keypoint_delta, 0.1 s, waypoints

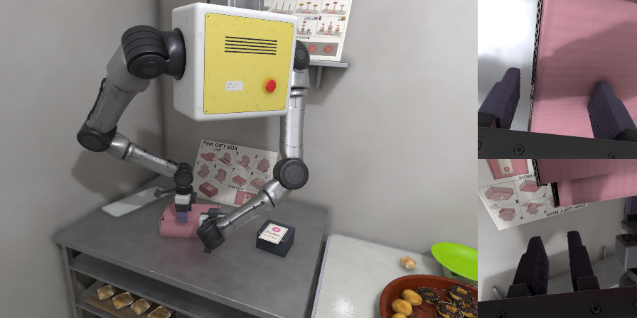R -59 586 998, 0 13 99, -100 3 0, 24. L -183 622 1053, 0 100 7, 5 -7 100, 72. Base. Camera 722, 2 34 94, 100 -5 0

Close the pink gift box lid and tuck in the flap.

R538466532456547494469559475 L501515507499506491499494481 B500500500
